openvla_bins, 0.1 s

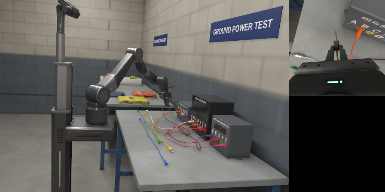R 196 78 2081, 21 90 37, 61 18 -78, 17. Base. Camera 1370, 7 -98 -17

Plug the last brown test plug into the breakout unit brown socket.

131 131 126 127 142 131 0 128 128 128
